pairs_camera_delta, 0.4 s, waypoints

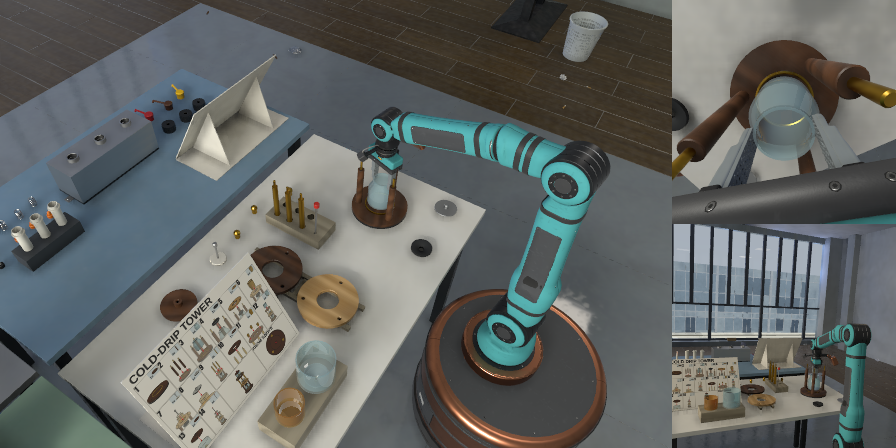R 151 -144 1729, -2 66 75, -64 -59 50, 61. Base. Camera 1340, 2 -66 -75

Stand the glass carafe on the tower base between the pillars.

position x=+0 y=+10 z=+13 grip=-12
